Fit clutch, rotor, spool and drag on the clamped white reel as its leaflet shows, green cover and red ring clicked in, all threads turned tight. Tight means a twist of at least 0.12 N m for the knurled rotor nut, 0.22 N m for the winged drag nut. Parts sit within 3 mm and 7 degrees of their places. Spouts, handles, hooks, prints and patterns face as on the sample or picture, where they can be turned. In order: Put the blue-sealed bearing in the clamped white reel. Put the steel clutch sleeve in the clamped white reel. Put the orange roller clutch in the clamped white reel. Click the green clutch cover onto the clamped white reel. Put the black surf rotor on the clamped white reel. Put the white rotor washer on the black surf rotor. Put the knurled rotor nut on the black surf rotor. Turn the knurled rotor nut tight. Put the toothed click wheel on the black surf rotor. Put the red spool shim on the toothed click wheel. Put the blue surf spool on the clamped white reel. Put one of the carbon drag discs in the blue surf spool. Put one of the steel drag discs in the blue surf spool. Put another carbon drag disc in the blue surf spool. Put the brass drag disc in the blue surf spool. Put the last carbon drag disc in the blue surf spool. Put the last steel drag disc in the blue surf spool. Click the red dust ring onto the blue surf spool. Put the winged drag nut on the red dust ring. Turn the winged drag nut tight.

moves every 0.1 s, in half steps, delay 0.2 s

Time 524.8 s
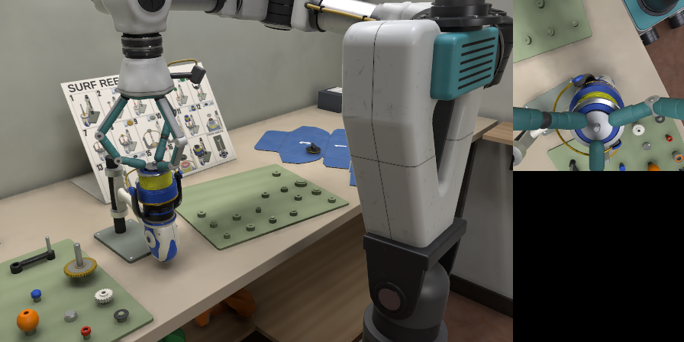C523 R458577422500600500476501403024t500481666i517508667m483508667e514510490

Rt500502499i497499499m502498499
Rt500499500i499500500m501500500
Ri501500500m499501500
Rt500498500i502501500m498501500
Rt500497500i503502500m497501500
Ri503503500m497502500
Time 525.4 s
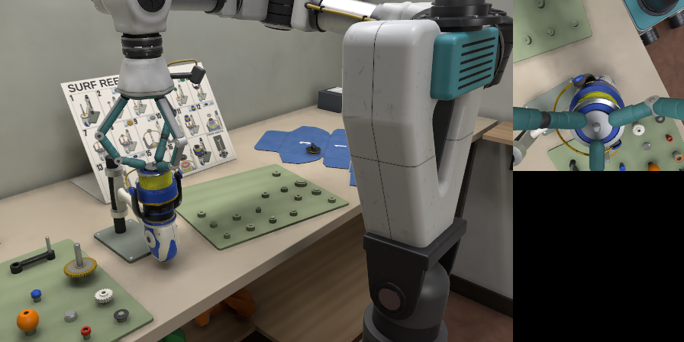C523 R458577423500600500476501403025t500480666i517508668m483508667e514510490

Rt500498501m498503500
Ri500501500
Rm500501500
hold
